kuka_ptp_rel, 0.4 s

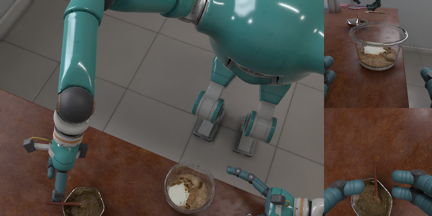R joints -10 146 51 73 -75 61 -1, 724 -322 80, 54 -10 -84, -73 -56 -40, 34, tips 0 -26 130, 12 25 130, -12 25 130. L joints 84 64 -22 105 -65 54 -128, 584 50 50, 15 -94 -31, -99 -15 0, 126, tips 0 72 146, 12 -71 147, -12 -71 147. Torso joints 172. Camera 848 -16 918, -43 -17 -89, -40 92 1

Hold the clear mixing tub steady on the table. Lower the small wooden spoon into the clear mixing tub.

R: PTP_REL {A1 -3.70, A2 -0.41, A3 3.23, A4 -0.70, A5 -2.32, A6 -0.72, A7 -0.04}
R: GRIP(34.2)
L: PTP_REL {A1 0.02, A2 -0.22, A3 0.00, A4 -0.38, A5 0.25, A6 0.29, A7 -0.52}
